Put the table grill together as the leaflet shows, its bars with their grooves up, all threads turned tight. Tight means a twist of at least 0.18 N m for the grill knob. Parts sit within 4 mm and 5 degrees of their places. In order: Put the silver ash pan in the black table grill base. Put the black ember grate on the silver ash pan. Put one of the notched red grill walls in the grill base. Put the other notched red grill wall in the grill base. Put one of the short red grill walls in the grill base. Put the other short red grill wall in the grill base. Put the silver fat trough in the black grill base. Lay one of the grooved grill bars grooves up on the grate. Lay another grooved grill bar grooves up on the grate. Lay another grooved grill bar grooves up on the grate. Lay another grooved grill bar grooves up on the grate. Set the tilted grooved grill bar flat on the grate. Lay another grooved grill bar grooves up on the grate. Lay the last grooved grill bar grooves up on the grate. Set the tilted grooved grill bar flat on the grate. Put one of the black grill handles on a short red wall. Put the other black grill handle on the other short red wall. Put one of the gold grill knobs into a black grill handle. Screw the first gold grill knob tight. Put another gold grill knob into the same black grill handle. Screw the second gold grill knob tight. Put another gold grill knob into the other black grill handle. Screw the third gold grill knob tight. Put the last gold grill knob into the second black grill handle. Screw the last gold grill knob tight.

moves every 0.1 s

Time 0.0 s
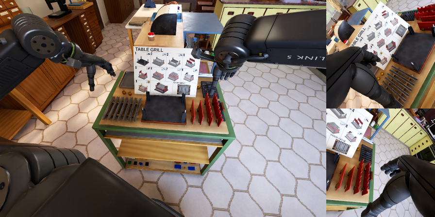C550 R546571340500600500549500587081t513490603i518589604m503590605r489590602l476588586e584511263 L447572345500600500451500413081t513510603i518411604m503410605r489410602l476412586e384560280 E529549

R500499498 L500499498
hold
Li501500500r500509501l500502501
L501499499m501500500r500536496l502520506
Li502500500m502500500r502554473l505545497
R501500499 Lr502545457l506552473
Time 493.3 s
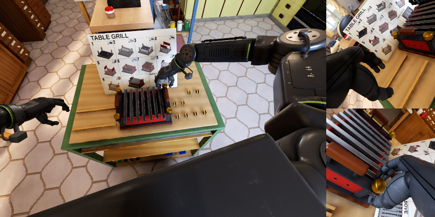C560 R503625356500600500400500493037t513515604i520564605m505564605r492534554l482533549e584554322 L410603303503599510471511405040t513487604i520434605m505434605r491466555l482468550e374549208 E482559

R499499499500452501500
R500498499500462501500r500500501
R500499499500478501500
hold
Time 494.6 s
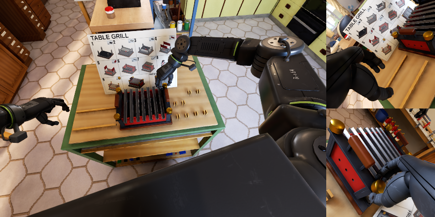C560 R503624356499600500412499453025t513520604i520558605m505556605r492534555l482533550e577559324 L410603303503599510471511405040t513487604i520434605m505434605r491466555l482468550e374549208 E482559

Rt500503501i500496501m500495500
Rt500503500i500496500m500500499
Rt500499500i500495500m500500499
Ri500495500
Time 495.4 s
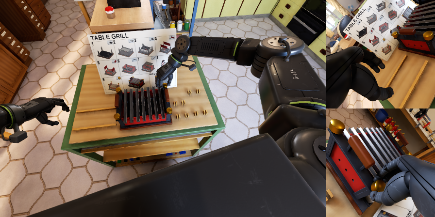C560 R503624356499600500412499453018t512523604i520552605m505553605r492534553l482533548e577559324 L410603303503599510471511405040t513487604i520434605m505434605r491466555l482468550e374549208 E482559

Rr500500498l501500498
Rr500500498
Rr500500498l500500498
hold
R501499499500504500500r500500498l500500498
R501499499500509500500
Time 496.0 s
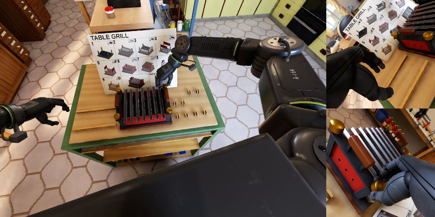C560 R503624356499600500411499454017t512523604i520552605m505554605r492534550l483533545e577559324 L410603303503599510471511405040t513487604i520434605m505434605r491466555l482468550e374549208 E482559

R501499499500514500500
R501499499500517500500m500488495r499501498l500501499e511494496
R500499500500518500500
R500500500500518500500t506522493
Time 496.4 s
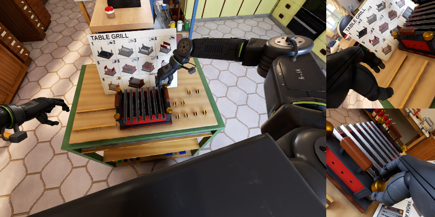C560 R503624356499600500404499472017t509523604i520552605m506554605r492534548l482533544e581558323 L410603303503599510471511405040t513487604i520434605m505434605r491466555l482468550e374549208 E482559

R501499500500518500500t507525490i497488495m499486493r500501499l500501499
R501499499500518500500t509528489i497486495m498485493
R501499499500518500500t510531487i497485494m498483492r500501499
R501499500500518500500r500501499l500501500e506490498
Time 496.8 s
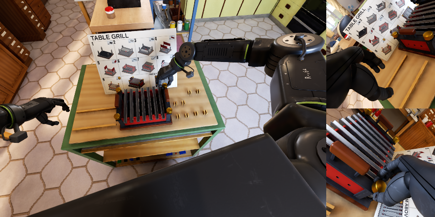C560 R503625356500600499400500493016t506524604i520551605m506554605r492535547l482534543e584556322 L410603303503599510471511405040t513487604i520434605m505434605r491466555l482468550e374549208 E482559

R501499500500518500500t513531486m498483491
R501499500500518500500t515530486m497482491
R501499500500518500500
R501499500501519500500t517530486
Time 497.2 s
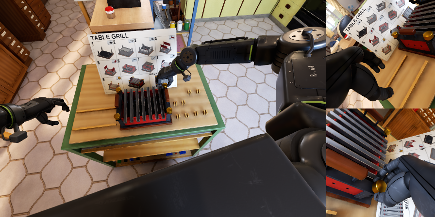C560 R503624356500600499401500514015t507524603i520551605m501553605r492536547l482535543e586552321 L410603303503599510471511405040t513487604i520434605m505434605r491466555l482468550e374549208 E482559

R501499500501519500500t515530486m503484492e500485501
R501499501500519500500t510528487
R500499501500515500500
hold
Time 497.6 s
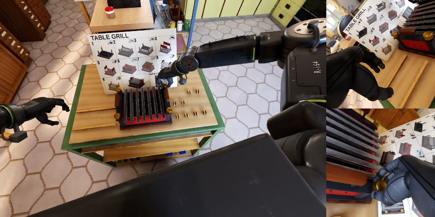C560 R503625356499600500406500535014t511525604i521550605m501554605r492536547l482535543e586548321 L410603303503599510471511405040t513487604i520434605m505434605r491466555l482468550e374549209 E482559

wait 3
Rt508521492i497490496m502486493
Rt502506499i499497499m501496499
Rt500499500i500501500m500501500
Rt501499500i500502500m500501500
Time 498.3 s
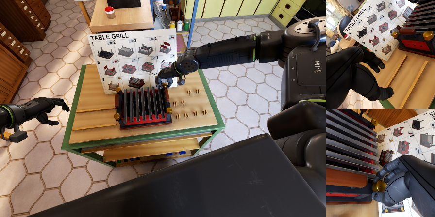C560 R502624355499600500407499537017t509523604i521550605m501555605r492536547l482535543e586548321 L410603303503599510471511405040t513487604i520434605m505434605r491466555l482468550e374549208 E482559

Rt501499500i500502500m500502500
Rt501499500i500502500m499502500
Rt502495500i500508500m500506500r500500501l500500501
Rt503491500i499512500m502508500r500499503l500498502
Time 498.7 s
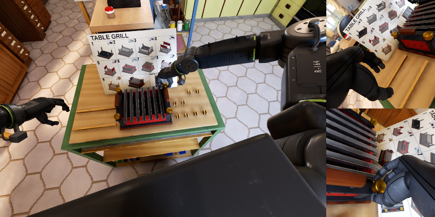C560 R502624356499600500407500538023t510521604i521555605m501558605r492536547l482535543e586548321 L410603303503599510471511405040t513487604i520434605m505434605r491466555l482468550e374549208 E482559

Rt502493501i499512500m503506500l501497503
Rt501497500i499505500m503503500r500498505l500499503
R501500499500497500500m502501500r500500504l500500502
R501500499500484500500i500498500r500500503l500500502
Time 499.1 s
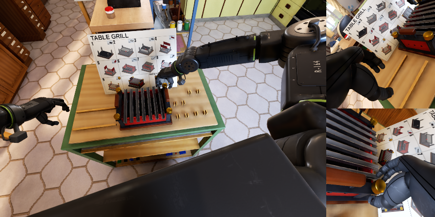C560 R502624356500600500407500537037t512515604i520565605m504564605r492534552l482533546e586548321 L410603303503599510471511405040t513487604i520434605m505434605r491466555l482468550e374549208 E482559

R501500499500470500500m501500500r500500502
R500499499500459500500r500500502
R500499499500454501500l500500501
R500499499500452501500l500500501
